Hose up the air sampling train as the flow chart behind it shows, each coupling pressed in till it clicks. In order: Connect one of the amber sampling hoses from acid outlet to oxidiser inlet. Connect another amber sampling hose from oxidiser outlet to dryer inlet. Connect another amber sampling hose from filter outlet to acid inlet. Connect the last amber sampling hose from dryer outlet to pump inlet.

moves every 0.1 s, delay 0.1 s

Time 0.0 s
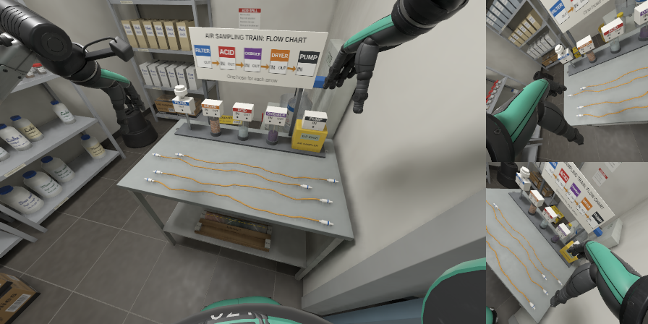C545 R553539337500600500489500599096t515488623i521606624m504606625r487607622l472604602e602480242 L427561352500600500510499401096t515512623i521394624m504394625r487393622l472396602e388554266 E494543

hold
Lm500502500
Li498500500m500519499r500511501l500502501
Li496500500m500544485r500542494l502524507
Li495500500m502556462r502564467l506554496
Lm502542456r503552448l507562468
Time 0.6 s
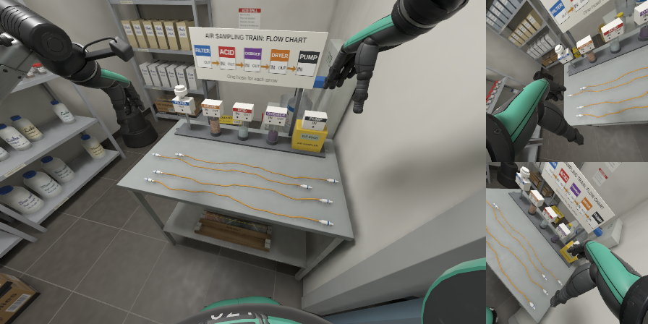C545 R553539337500600500489500599096t515488623i521606624m504606625r487607622l472604602e602480242 L427561352500600500510499401081t515512623i518394624m504438610r488435615l474421609e388554266 E494543

Li498500500m502519468r502524454l504539454
Lr501504475l502512462
Lm500502493
Lm500500495r500500498
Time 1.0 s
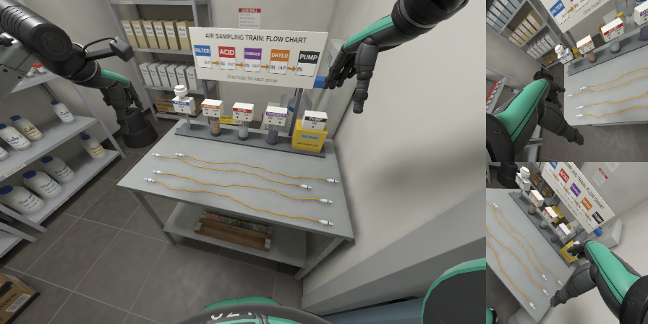C545 R553539337500600500489500599096t515488623i521606624m504606625r487607622l472604602e602480242 L427561352500600500510499401072t515512623i516395624m506457578r490460568l479461562e387554266 E494543

Rm500498500 Lr500500498l500500498
Ri498500500m500481499r500489501l500498501
Ri496500500m500456485r500458494l502476507
Ri495500500m502444462r502436467l506446496
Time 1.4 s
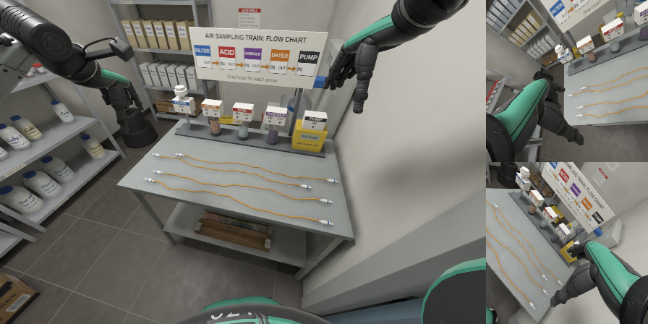C545 R553539337500600500489500599096t515488623i520606624m504595625r487600622l472603603e602480242 L427561352500600500510499401072t515512623i516395624m506456574r490460566l478461560e388554266 E494543

Rm502457456r503448447l507438468
Ri498500500m502481468r502475456l504461454
Rl502488462
Rm500499494
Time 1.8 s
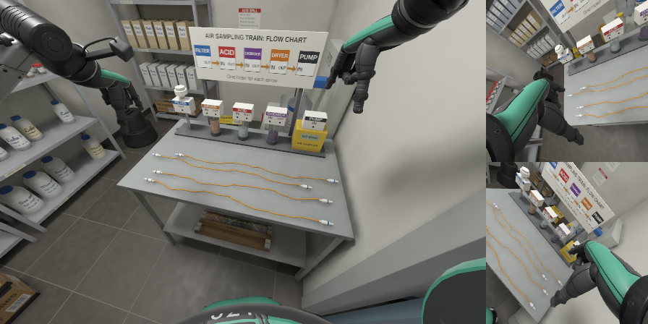C545 R553539337500600500489500599071t515488623i516604624m506544580r490540572l478538570e602480242 L427561352500600499510499401072t515512623i516395624m506456574r490460566l478461560e387554266 E494543

Rm500500495r500501495l501500494
Rl500500498 L500499501
L500498504503501502500
L500495509507501504500
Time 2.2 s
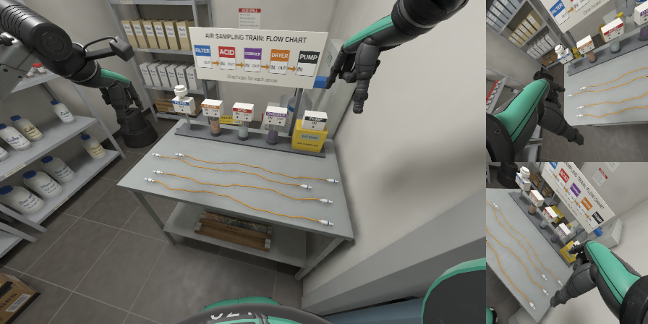C545 R553539337500600500489500599072t515488623i516605624m506544575r490540567l479539560e602480242 L427560353500600500510500400072t515512623i516395624m506456574r490460566l478461560e388554267 E494543

L501491514511502506500e497495498
L502486519516504509500e496491498
L503480523520506512500e496490498
L507476525523509515500e496489498
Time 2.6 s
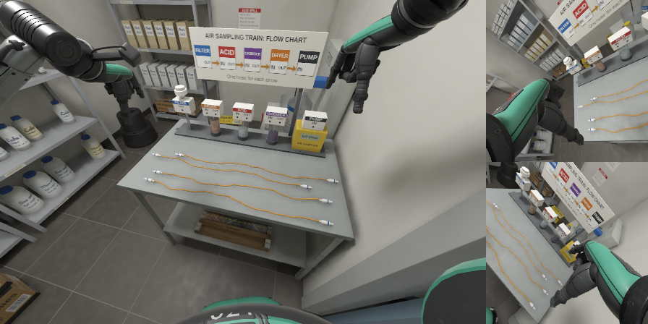C545 R553539337500600500489500599072t515488623i516605624m506544574r490540567l478539560e602480242 L427554362487596523502523403072t515512623i516395624m506456574r490460566l478461560e387551266 E494543

L511470525526512518500e495489496
L517467522529515520500e494487495
L521468517529518521500e492488491
L518482510524518517500e489487486
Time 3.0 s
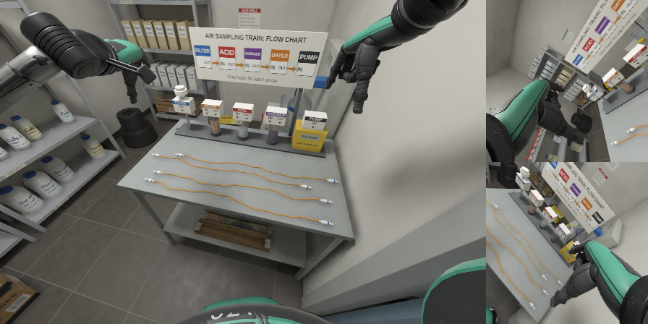C545 R553539337500600500489500599072t515488623i516605624m506544574r490540567l478539560e601480242 L432542372473577557477553418072t515512623i516394624m506456574r490460566l478461560e385546265 E494543

L510498502517518511500e486485479
L503515495511519507500e483487471
L499524489507520505500e484488468
L498532481503521504500e486490467
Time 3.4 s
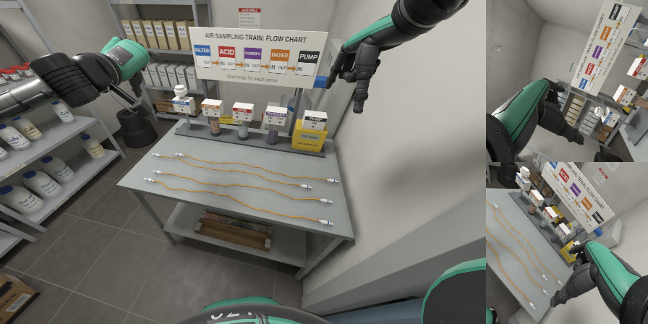C545 R553539337500600500489500599072t515488623i516605624m506544574r490540567l478539560e601480242 L436542373480557580448563442072t515512623i516394624m506456574r490460566l478461560e379541257 E494543

L498538474500522502500e487493465
L497542467496522500500e489495465
L497544462493521499500e491496467
L497543458491519497500e493497468
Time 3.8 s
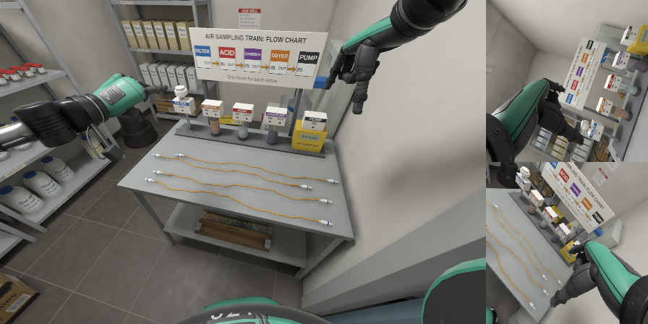C545 R553539337500600500489500599072t515488623i516605624m506544574r490540567l478539560e602480242 L436561359507559580430560462072t515512623i516394624m506456574r490460566l478461560e373537239 E494543

L498541455490518496500
L499538454489517495500
L500533456489515495500
L501527460490513495500
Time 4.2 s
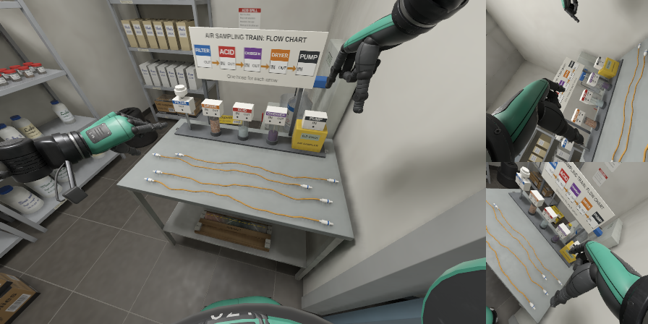C545 R553539337500600500489500599072t515488623i516605624m506544574r490540567l478539560e602480242 L436575342527567569426560471072t515512623i516394624m506456574r490460566l478461560e372537230 E494543

L501522466492511495500
L501516474494508496500
L501510482495505497500
L501505491497503499500
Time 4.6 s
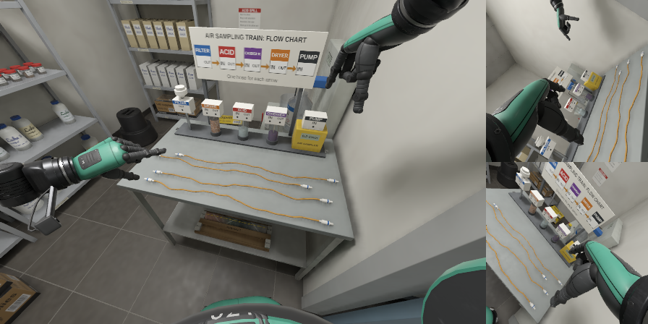C545 R553539337500600500489500599072t515488623i516605624m506544574r490540567l478539560e602480242 L437584327540572557426562475072t515512623i516394624m506456574r490460566l478461560e372539221 E494543

hold
hold
hold
L504499499500502500500
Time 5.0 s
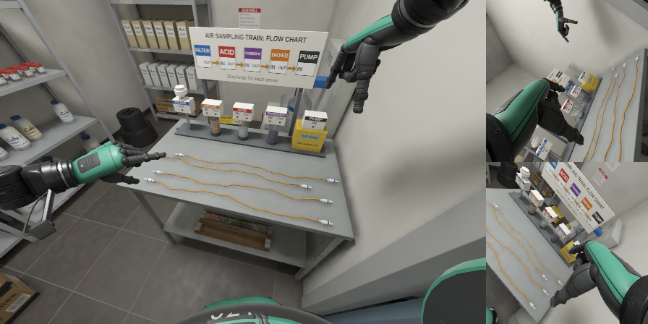C545 R553539337500600500489500599072t515488623i516605624m506544574r490540567l478539560e602480242 L437584327541572556425562475072t515512623i516394624m506456574r490460566l478461560e372539221 E494543

L514498495502508502500
L529497489505518505500
L542497481507529509500
L549500471509538514500
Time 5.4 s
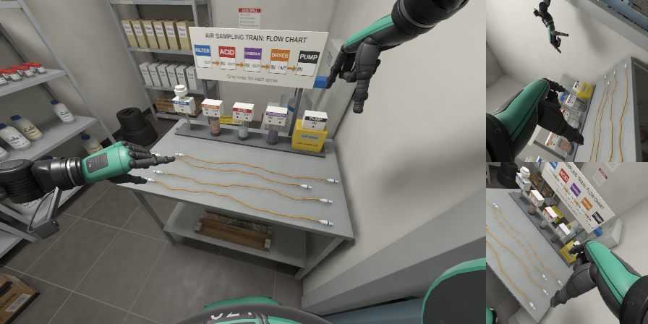C545 R553539337500600500489500599072t515488623i516605624m506544574r490540567l478539560e602480242 L446583323548572551419559493072t515512623i516394624m506456574r490460566l478461560e372539225 E494543

L548506461510545519500e504490542
L537513454509551524500e509483549
L519518454509554530500e513478551
L498521460508554536500e519476551
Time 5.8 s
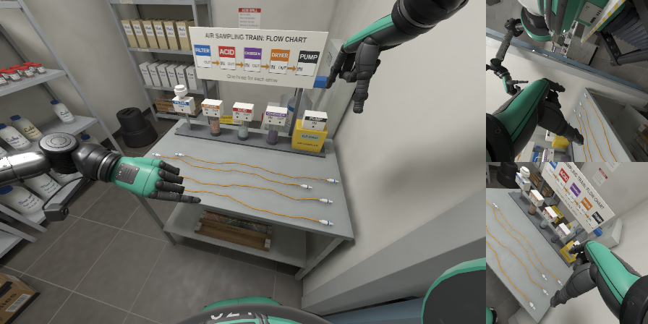C545 R553539337500600500489500599072t515488623i516605624m506544574r490540567l478539560e602480242 L464587305551582526423530557072t515512623i516394624m506456574r490460566l478461560e374535241 E494543

L478519473508551540500e523473548
L464511489508546543500e527468543
L458500503509539543500
L459491512509531541500
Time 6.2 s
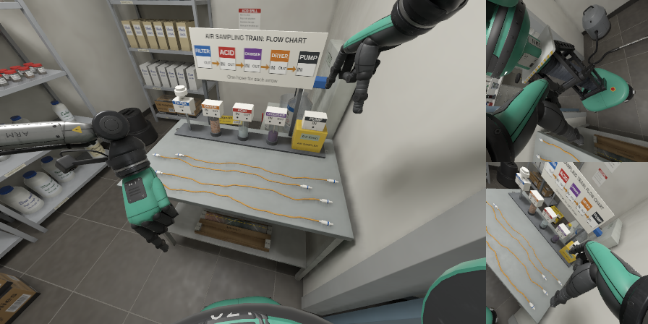C545 R553539337500600500489500599072t515488623i516605624m506544574r490540567l478539560e602480242 L450594295504599516484485598072t515512623i516394624m506456574r490460566l478461560e385520264 E494543

L466482518508524536500
L475481517507517528500
L485485512505510518500
L493492505503504509500
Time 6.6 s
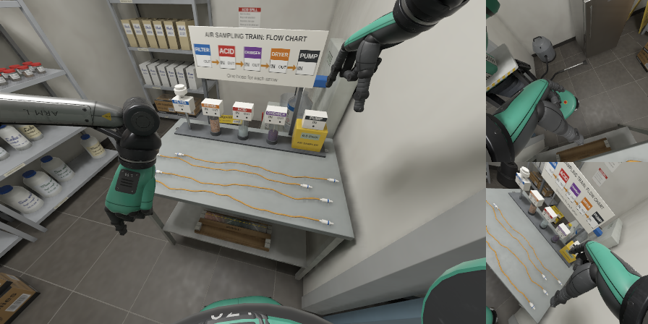C545 R553538337500600500489500599072t515488623i516605624m506544574r490540567l478539560e601480242 L437587303471591529519475595072t515512623i516394624m506456574r490460566l478461560e394511270 E494543

L497498501501501504500
L499500500
hold
hold
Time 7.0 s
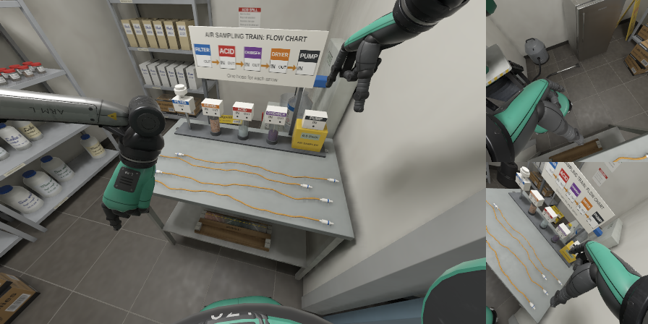C545 R553538337500600500489500599072t515488623i516605624m506544574r490540567l478539560e602480242 L437586303468590530521475595072t515512623i516394624m506456574r490460566l478461560e395511271 E494543

B503502496
B509508485
B518516471
B526523458
B533527448
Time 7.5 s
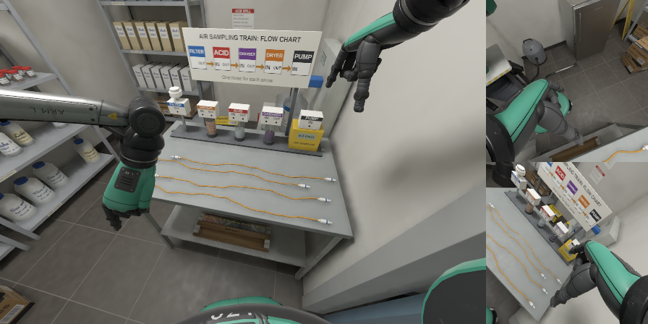C545 R553538337499600500489500599072t515488623i516605624m506544574r490540567l478539560e600480243 L436586304468590531521475595072t515512623i516394624m506456574r490460566l478461560e393511273 E494543

B537530442
B538531440
B537530441
B533527447
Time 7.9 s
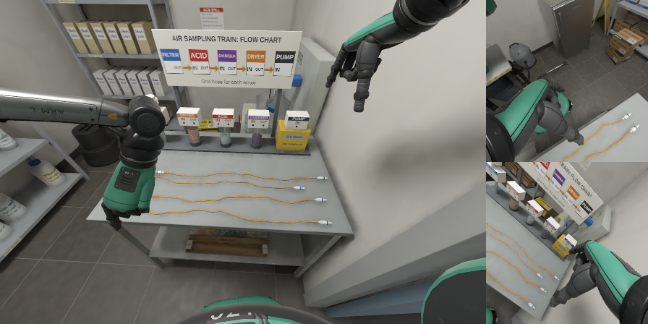C545 R553538337500600500489500599072t515488623i516605624m506544574r490540567l478539560e601480241 L437586303469590530521475595072t515512623i516394624m506456574r490460566l478461560e395510275 E494543

B527523457
B519516470
B510508484
B506505495
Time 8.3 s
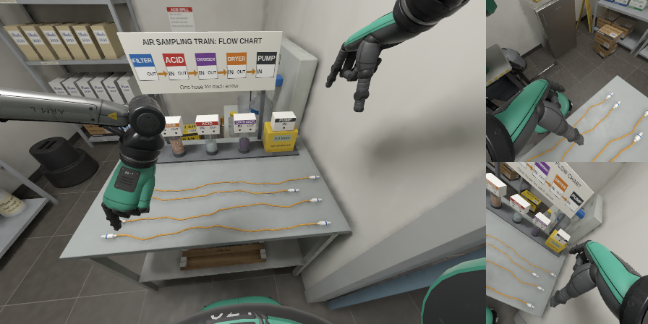C545 R553538337500600500489500599072t515488623i516605624m506544574r490540567l478539560e603480241 L437587303469590530520476595072t515512623i516394624m506456574r490460566l478461560e396510270 E494543

B510510500
B519518501
R494500504 B527524501
B531527501
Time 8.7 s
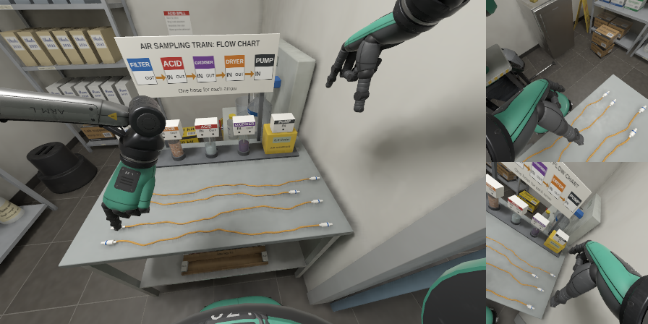C545 R553538337499600501489499599072t515488623i516605624m506544574r490540567l478539560e599480244 L436585304468589531521475594072t515512623i516394624m506456574r490460566l478461560e392511273 E494543

B530526500
B526522500
B518516500
B508507500
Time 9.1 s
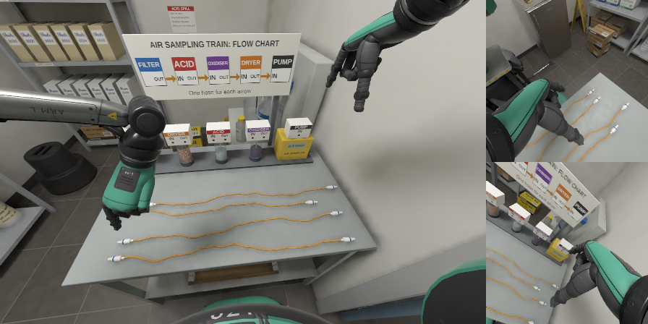C545 R553538337500600499489501599072t515488623i516605624m506544574r490540567l478539560e603480240 L437587303469590530520476595072t515512623i516394624m506456574r490460566l478461560e397510269 E494543

hold
B501501500
hold
B502502500
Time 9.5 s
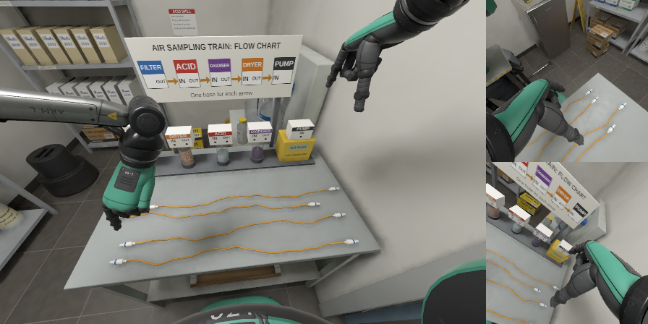C545 R553538337500600500489500599072t515488623i516605624m506544574r490540567l478539560e601480242 L436586303468590531521475595072t515512623i516394624m506456574r490460566l478461560e394511272 E494543

B503503500
B504504500
B504504500
B505504500
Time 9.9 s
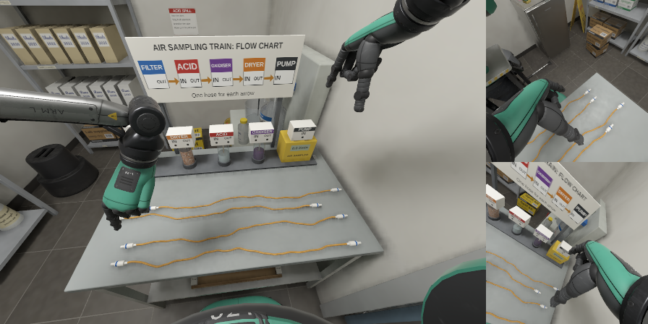C545 R553538337500600500489500599072t515488623i516605624m506544574r490540567l478539560e602480241 L437586303468590530521475595072t515512623i516394624m506456574r490460566l478461560e395510271 E494543

B506504500
B506505500
B506506500
B507506500
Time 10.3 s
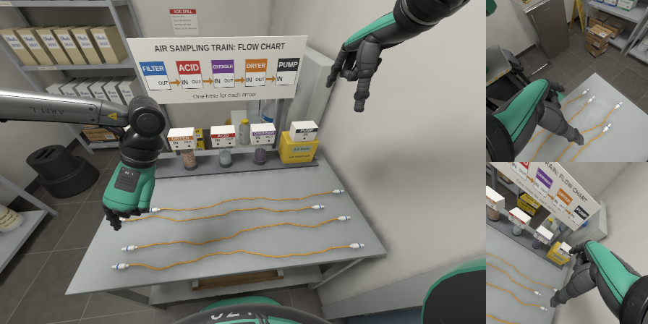C545 R553538337500600500489500599072t515488623i516605624m506544574r490540567l478539560e601480242 L437586303468590530521475595072t515512623i516394624m506456574r490460566l478461560e394511271 E494543

B508506500
B508507500
B507507500
B508507500
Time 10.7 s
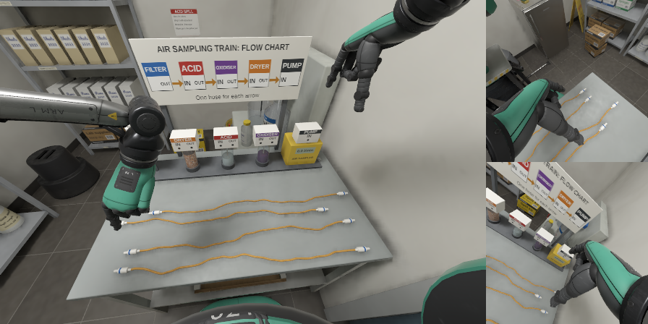C545 R553538337500600500489500599072t515488623i516605624m506544574r490540567l478539560e602480242 L437586303468590530521475595072t515512623i516394624m506456574r490460566l478461560e395511271 E494543

B508507500
B508507500
B508507500
B509507500
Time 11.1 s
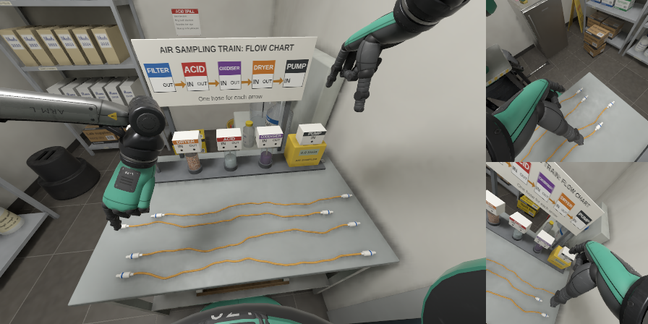C545 R553538337500600500489500599072t515488623i516605624m506544574r490540567l478539560e602480241 L437586303468590530521475595072t515512623i516394624m506456574r490460566l478461560e395511271 E494543

B508507500
B508507500
B508507500
B507507500
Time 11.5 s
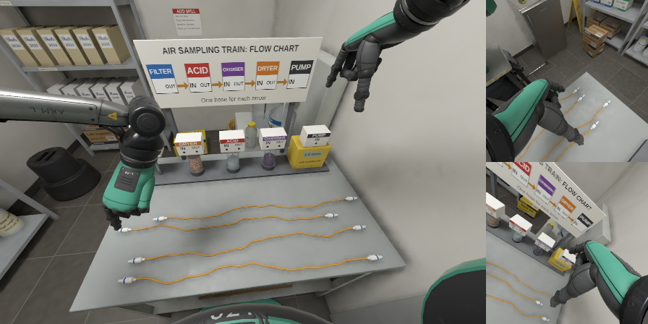C545 R553538337500600500489500599072t515488623i516605624m506544574r490540567l478539560e602480241 L437586303468590530521475595072t515512623i516394624m506456574r490460566l478461560e395511271 E494543

B506506500
B506505500
B506505500
B506505500
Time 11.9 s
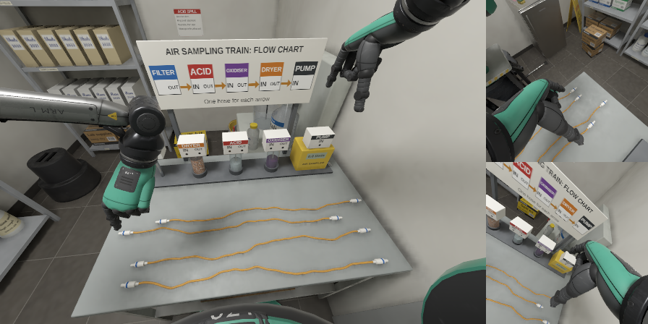C545 R553538337500600500489500599072t515488623i516605624m506544574r490540567l478539560e602480242 L437586303468590530521475595072t515512623i516394624m506456574r490460566l478461560e395511271 E494543

B505505500
B505504500
B504503500
B503502500
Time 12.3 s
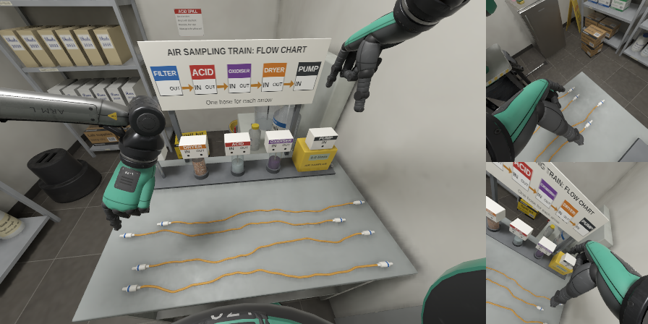C545 R553538337500600500489500599072t515488623i516605624m506544574r490540567l478539560e602480242 L437586303468590530521475595072t515512623i516394624m506456574r490460566l478461560e395511271 E494543

B502502500
hold
B501501500
hold
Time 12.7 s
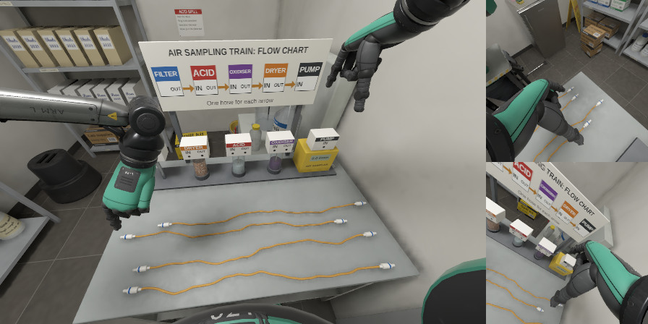C545 R553538337500600500489500599072t515488623i516605624m506544574r490540567l478539560e602480241 L437586303468590530521475595072t515512623i516394624m506456574r490460566l478461560e395511271 E494543

hold
hold
hold
hold
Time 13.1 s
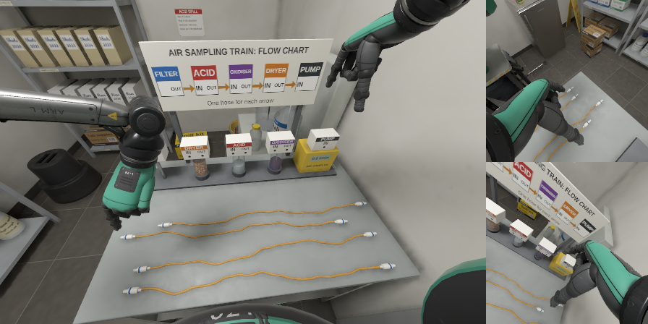C545 R553538337500600500489500599072t515488623i516605624m506544574r490540567l478539560e602480241 L437586303468590530521475595072t515512623i516394624m506456574r490460566l478461560e395511271 E494543

hold
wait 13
B500502500
B499511501
B498522502
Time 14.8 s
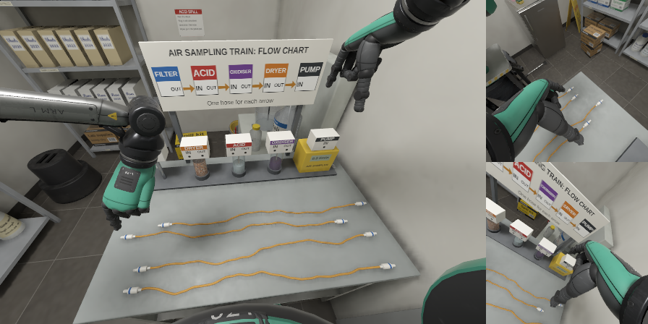C545 R553538337500600500489500599072t515488623i516605624m506544574r490540567l478539560e601480241 L437586303468590530521475595072t515512623i516394624m506456574r490460566l478461560e394511271 E494543

B498528502
B499526502
B499516501
hold
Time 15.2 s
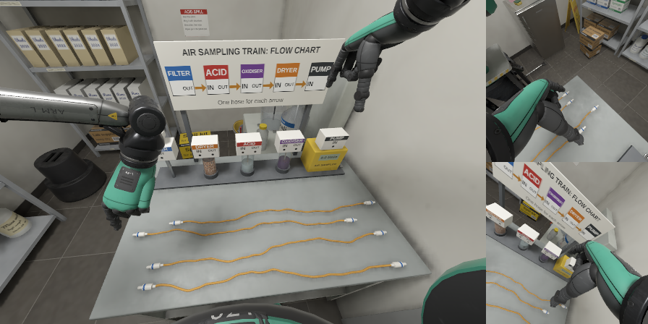C545 R553538337500600500489500599072t515488623i516605624m506544574r490540567l478539560e603480242 L437586303469590530521475595072t515512623i516394624m506456574r490460566l478461560e396511272 E494543

hold
hold
hold
hold
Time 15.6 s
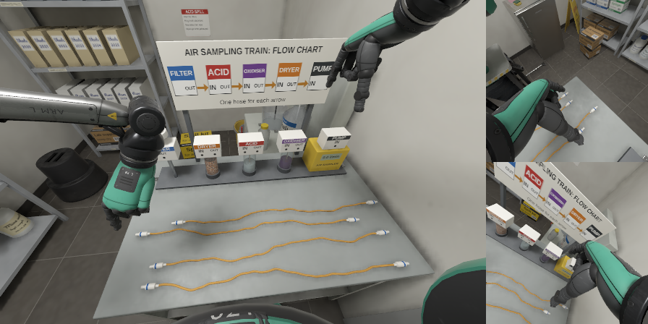C545 R553539337499600500489500599072t515488623i516605624m506544574r490540567l478539560e600480241 L436586303468590530521475595072t515512623i516394624m506456574r490460566l478461560e393511271 E494543

hold
hold
hold
hold
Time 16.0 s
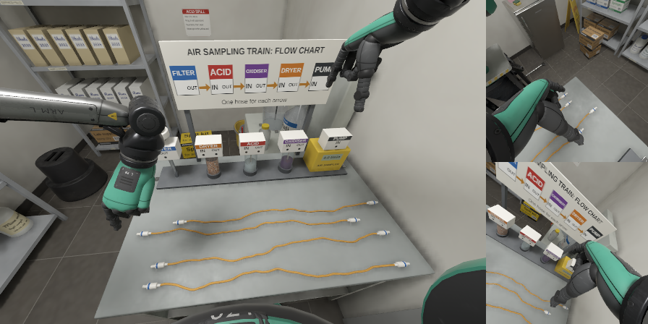C545 R553538337500600500489500599072t515488623i516605624m506544574r490540567l478539560e603480242 L437586303469590530520475595072t515512623i516394624m506456574r490460566l478461560e396511271 E494543

hold
hold
R501499499500503501500
R508499499499507504500
